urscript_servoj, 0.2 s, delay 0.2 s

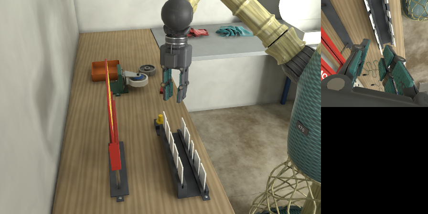R joints 138 37 63 111 -53 -74 10, 637 -66 308, 5 15 -99, -79 61 5, 30. Torso joints 574. Camera 852 672 762, -19 -82 -55, -97 23 -1
servoj([2.4001, 0.6516, 1.1069, 1.9301, -0.9201, -1.2954, 0.1666])
rq_move(186)
set_torso([0.574])

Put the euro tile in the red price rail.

servoj([2.2915, 0.7314, 1.0995, 2.0096, -1.0105, -1.2004, -0.1143])
